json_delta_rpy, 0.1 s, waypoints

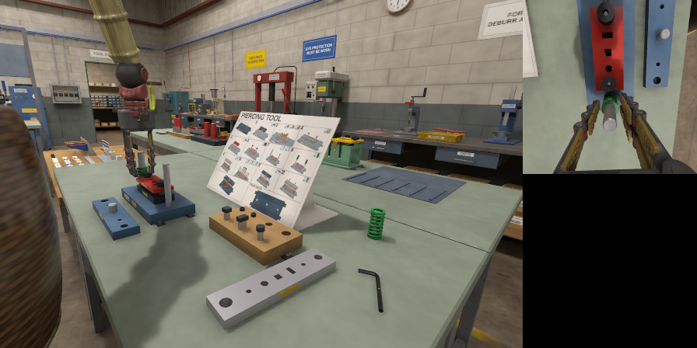R 523 233 970, 1 0 -100, -96 27 -1, 41. Base. Camera 58 -518 1178, 81 53 -26, 55 -83 2

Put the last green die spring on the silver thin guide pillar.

{"arm": {"position": {"x": 0.7, "y": 0.3, "z": 5.1}, "rotation": {"roll": 0.1, "pitch": 0.1, "yaw": -0.3}}, "base": {"forward": 0.0, "left": -0.4, "turn_left": 0.0}}
